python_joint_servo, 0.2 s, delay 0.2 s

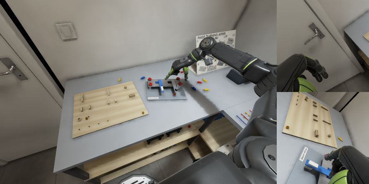R joints 82 73 -81 72 121 -73 -66, 486 -440 154, 0 0 -100, 49 87 0, 71, tips 15 -12 123, 16 105 124, 6 44 75, -10 40 66, -21 39 59. L joints 124 84 -91 108 88 -85 25, 427 416 342, 0 -1 -100, -100 -1 0, 33, tips 15 -23 124, 24 -70 125, 6 -71 125, -10 -40 66, -21 -39 60. Torso joints 402. Base. Head -23 46. Camera 96 -32 573, 64 -27 -72, -39 -92 0
right.servo_j([1.431, 1.268, -1.414, 1.264, 2.105, -1.277, -1.150])
right.gripper.move(0.071)
right.move_thumb(0.015, -0.012, 0.123)
right.move_index(0.016, 0.105, 0.124)
right.move_middle(0.006, 0.044, 0.075)
right.move_ring(-0.010, 0.040, 0.066)
right.move_little(-0.021, 0.039, 0.059)
left.servo_j([2.156, 1.458, -1.595, 1.877, 1.536, -1.489, 0.431])
left.gripper.move(0.033)
left.move_thumb(0.015, -0.023, 0.124)
left.move_index(0.024, -0.070, 0.125)
left.move_middle(0.006, -0.071, 0.125)
left.move_ring(-0.010, -0.040, 0.066)
left.move_little(-0.021, -0.039, 0.060)
torso.move(0.402)
base.move(0.000, 0.000, 0.000)
head.move(-0.400, 0.798)

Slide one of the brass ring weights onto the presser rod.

right.servo_j([1.420, 1.307, -1.501, 1.516, 2.067, -1.090, -1.001])
right.gripper.move(0.045)
right.move_thumb(0.015, 0.007, 0.119)
right.move_index(0.015, 0.088, 0.122)
left.servo_j([2.155, 1.459, -1.596, 1.878, 1.535, -1.487, 0.432])
left.move_index(0.024, -0.071, 0.126)
torso.move(0.403)
